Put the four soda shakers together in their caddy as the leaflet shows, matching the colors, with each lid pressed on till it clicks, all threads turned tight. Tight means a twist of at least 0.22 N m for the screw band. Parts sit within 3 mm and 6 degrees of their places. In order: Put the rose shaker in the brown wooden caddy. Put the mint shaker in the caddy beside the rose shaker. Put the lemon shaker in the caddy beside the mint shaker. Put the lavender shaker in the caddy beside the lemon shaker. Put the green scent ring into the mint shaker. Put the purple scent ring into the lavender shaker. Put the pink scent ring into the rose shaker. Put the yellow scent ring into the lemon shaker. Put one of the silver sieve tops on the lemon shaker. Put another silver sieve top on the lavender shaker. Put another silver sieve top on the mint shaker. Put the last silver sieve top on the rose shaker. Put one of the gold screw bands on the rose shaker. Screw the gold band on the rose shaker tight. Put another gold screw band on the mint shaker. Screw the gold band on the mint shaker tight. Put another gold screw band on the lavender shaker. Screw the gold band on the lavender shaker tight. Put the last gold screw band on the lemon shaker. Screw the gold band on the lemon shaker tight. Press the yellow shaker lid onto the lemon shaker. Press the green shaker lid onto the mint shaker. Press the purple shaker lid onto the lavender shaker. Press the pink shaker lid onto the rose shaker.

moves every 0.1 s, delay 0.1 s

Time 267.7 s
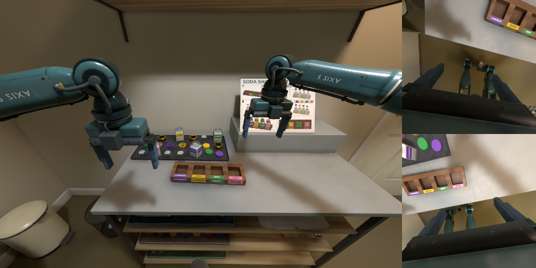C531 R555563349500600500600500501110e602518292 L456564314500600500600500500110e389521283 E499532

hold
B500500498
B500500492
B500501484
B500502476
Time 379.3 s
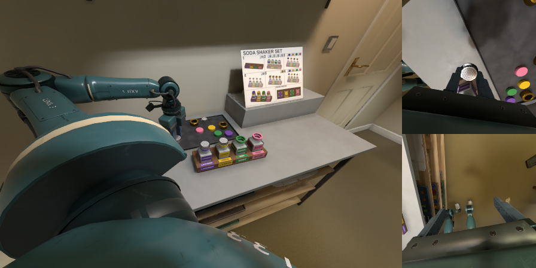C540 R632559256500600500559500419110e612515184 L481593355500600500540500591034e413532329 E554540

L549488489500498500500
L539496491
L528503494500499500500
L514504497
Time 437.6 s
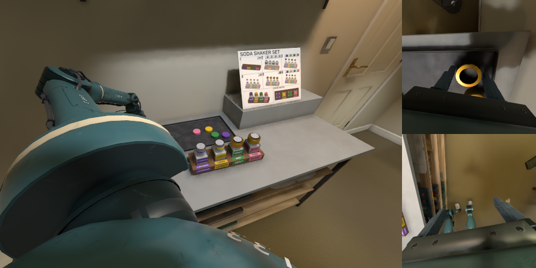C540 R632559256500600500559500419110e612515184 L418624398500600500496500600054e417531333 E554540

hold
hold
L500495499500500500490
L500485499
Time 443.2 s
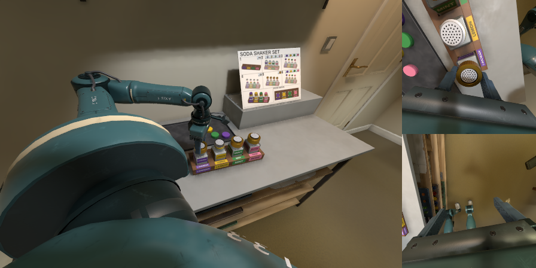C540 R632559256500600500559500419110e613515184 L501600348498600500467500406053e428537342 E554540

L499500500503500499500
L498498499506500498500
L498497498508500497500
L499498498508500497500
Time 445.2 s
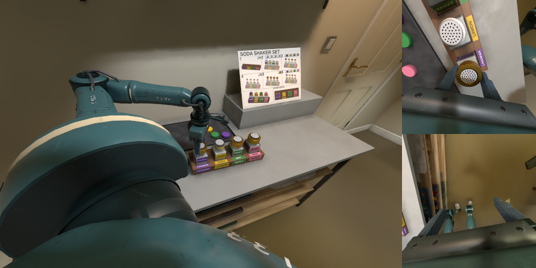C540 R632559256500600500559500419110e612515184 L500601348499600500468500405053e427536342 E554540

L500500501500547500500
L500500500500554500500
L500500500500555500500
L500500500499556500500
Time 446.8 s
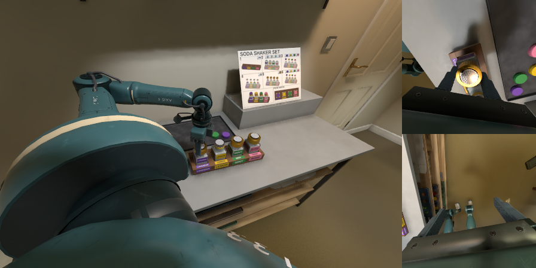C540 R632559256500600500559500419110e612515184 L501601347497600502549500587053e428537343 E554540

L500500500499555500500
L499500500499555500500
L499500500499555500500
L499501500499556500500
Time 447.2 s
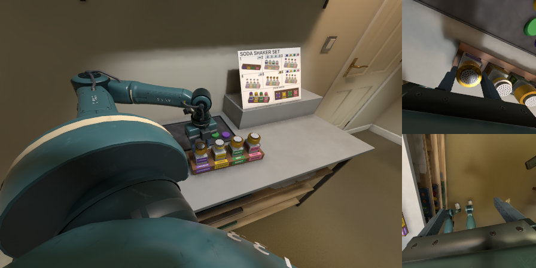C540 R632559256500600500559500419110e612515184 L501601347498600502598501522053e427536342 E554540

L499501500499556501500
L499500501499555501500
L499500501499555501500
L499501501500555501500
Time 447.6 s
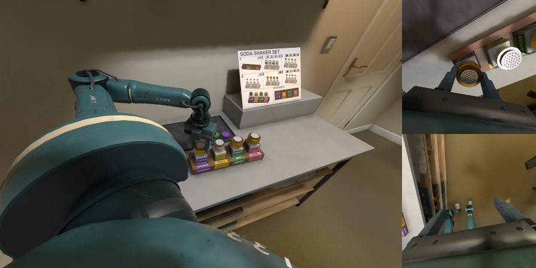C540 R632559256500600500559500419110e612515184 L501601347499600501581501441053e427535342 E554540

L499501501500551501500
L499500501500532501500
L499500501500511501500
hold
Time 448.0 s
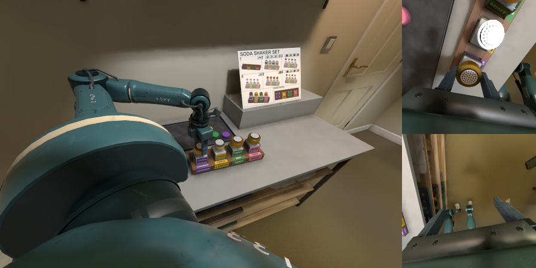C540 R632559256500600500559500419110e612515184 L501601347499600501543501410053e427535342 E554540

hold
L499500501501500501511
hold
hold
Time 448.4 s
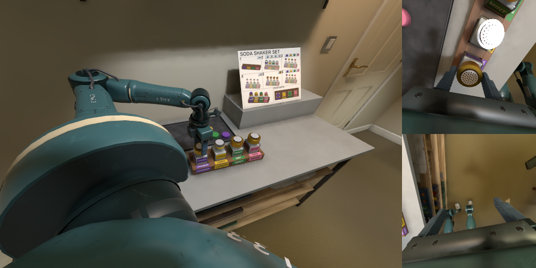C540 R632559256500600500559500419110e612515184 L500601348499600501542502409064e427535342 E554540

hold
L501500500500496500500
L500500500500477500500
L500500500501457500500
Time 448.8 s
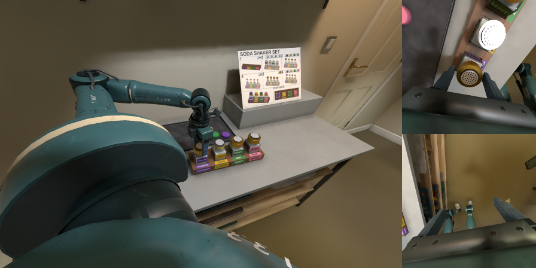C540 R632559256500600500559500419110e612515184 L500601348498600501556502417064e427535342 E554540

L500500499501447500500
L500500499501446500500
L500500500501446500500
L501501500500446500500
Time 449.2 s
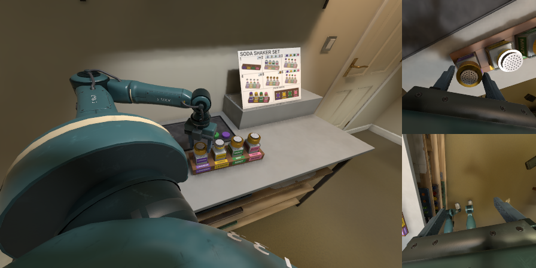C540 R632559256500600500559500419110e612515184 L500601348498600502599503484064e428536342 E554540

L501501500500446500500
L500500500501446500500
L500499500501446500500
L500500500501446499500
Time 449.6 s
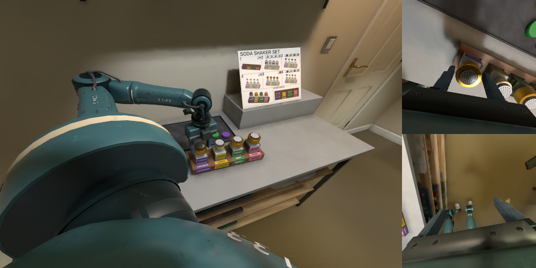C540 R632559256500600500559500419110e612515184 L500601348497600501579502562064e428536342 E554540

L501500500501446499500
L500500500501445500500
L500500500501446500500
L500500500501447500500
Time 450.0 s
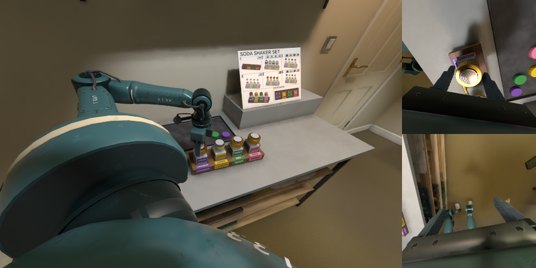C540 R632559256500600500559500419110e612515184 L501602348497600501507499600064e428536342 E554540

L500500500501447500500
L500500500501446500500
L500500501501446500500
L500500501501446500500
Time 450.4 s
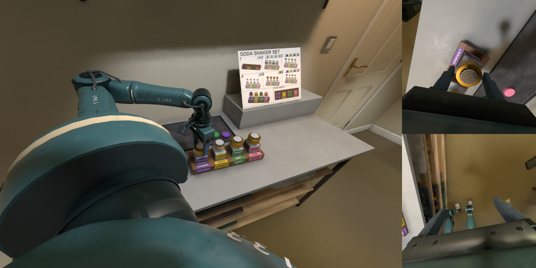C540 R632559256500600500559500419110e612515184 L501601348497600501432497573064e428536342 E554540

L500500500501446499500
L500500500501446499500
L499500499501446500500
L500500500500450500476
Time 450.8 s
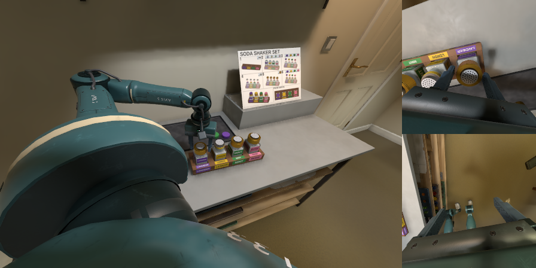C540 R632559256500600500559500419110e612515184 L501602348498600501400498499064e428536342 E554540

L500500500500469500500
L500500500500489500500
hold
L500500500500504500500
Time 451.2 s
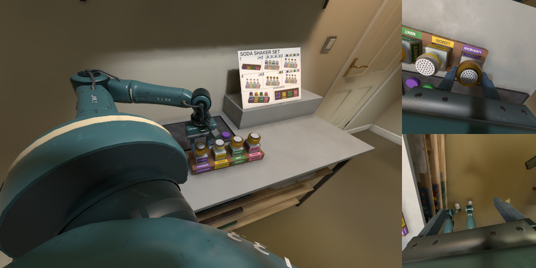C540 R632559256500600500559500419110e612515184 L501602348498600501404498471053e428535342 E554540

L500500500500523500500
L500500500499544501500
L500500500499553501500
L499500500499554500500
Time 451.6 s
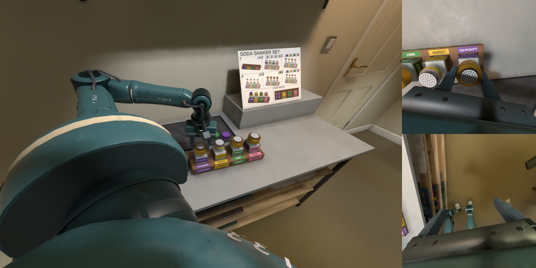C540 R632559256500600500559500419110e612515184 L501602348498600501403498526053e428536342 E554540

L499500500499554500500
L499500500500553501500
L499500500500554501500
L499500500499555501500
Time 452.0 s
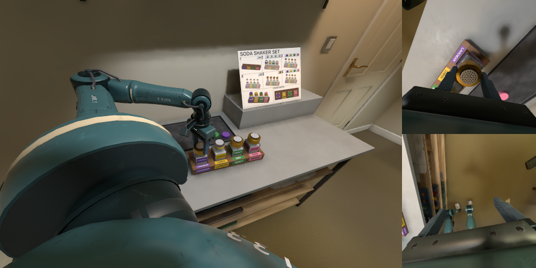C540 R632559256500600500559500419110e612515184 L501602348498600501454498589053e428535342 E554540

L499500500499554501500
L499500500499554501500
L499500501499553501500e499504501
L499500501499554501500
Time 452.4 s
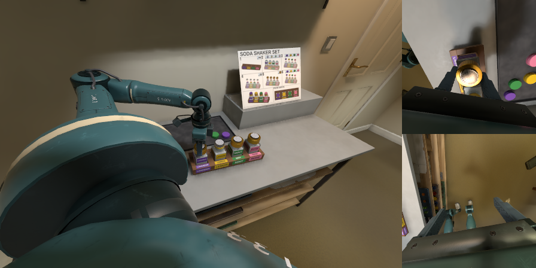C540 R632559256500600500559500419110e612515184 L501602348498600501534500594053e428536342 E554540

L499500501500554501500
L499500501500554501500
L499500501500554501500
L499500501500554501500
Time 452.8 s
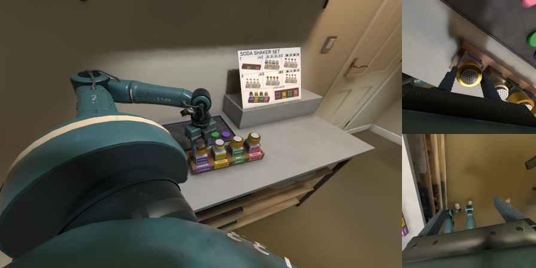C540 R632559256500600500559500419110e612515184 L501602347498600500592502538053e428536342 E554540

L499500502500554500500
L499500502500554500500
L500500502500554501500
L500500502500554501500
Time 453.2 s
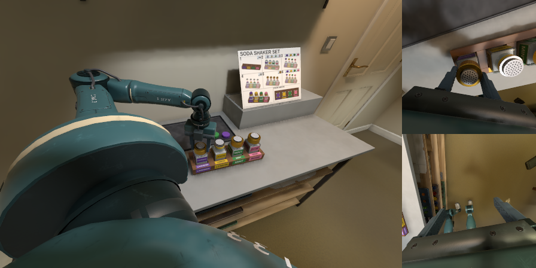C540 R632559256500600500559500419110e612515184 L501602347498600500591502458053e428536342 E554540

L500500502500554500500
L500500501500550500500
L499500500501533501500
L499500500500514500500
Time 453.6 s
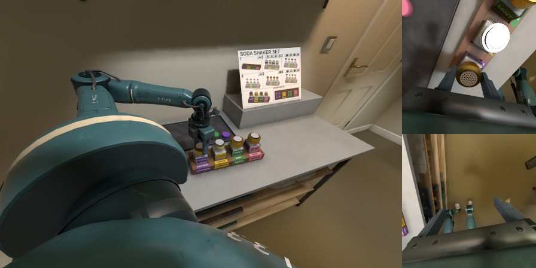C540 R632559256500600500559500419110e612515184 L501602348497600501547502412053e428536342 E554540

hold
hold
hold
L500499500500502500512
hold
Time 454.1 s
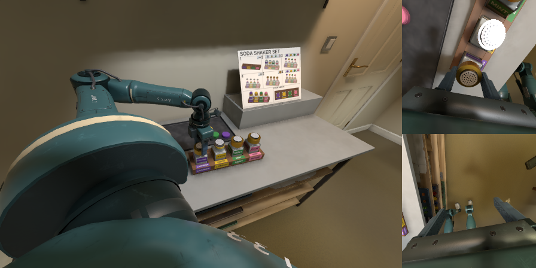C540 R632559256500600500559500419110e612515184 L501602348498600501544501410054e428535342 E554540

hold
hold
hold
hold
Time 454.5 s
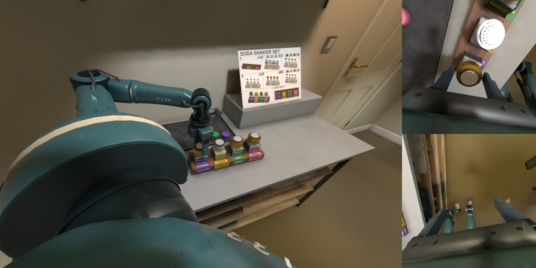C540 R632559256500600500559500419110e612515184 L501601348498600501543501410065e428535342 E554540

L500490500500485500500
L498481502500470500503
L490477509501466500500
L481479518501466500500
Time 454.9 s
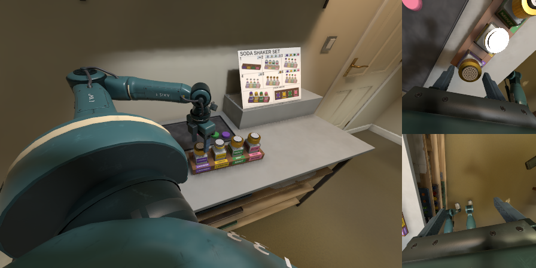C540 R632559256500600500559500419110e612515184 L499595349498600501572502430068e426531340 E554540

L469491528500465499500
L460504536500465499500
L456511539500466499500
L456516539500466500500
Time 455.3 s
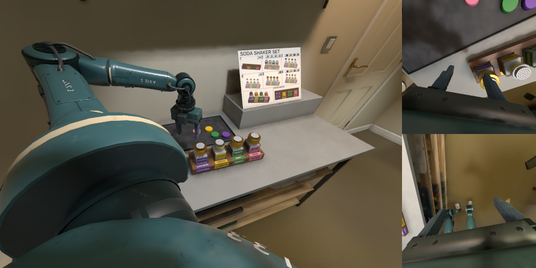C540 R632559256500600500559500419110e612515184 L483595364499600500597501477068e420517331 E554540

L457518539500465500500
L457520538501466500500e498501498
L456521538501466500500e499506502
L457521538500466500500
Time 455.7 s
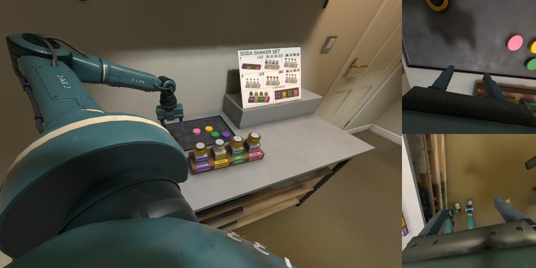C540 R632559256500600500559500419110e612515184 L463603381499600500595501530068e419517330 E554540

L458521538500466500500
L458522537500467500500
L459521537500472500500
L462519535501479500500
